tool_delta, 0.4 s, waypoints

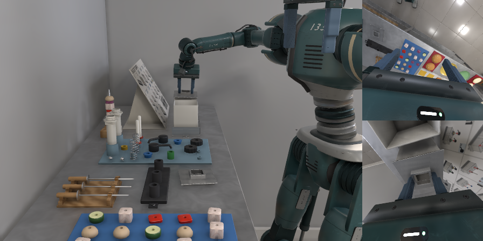R 20 311 1599, -3 95 32, -100 -4 1, 45. L 233 46 685, 0 100 0, 28 0 -96, 110. Base. Camera 1341, 0 27 96, 100 0 0

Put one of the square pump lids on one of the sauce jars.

R502499504505506499494 L500500500 B500500500
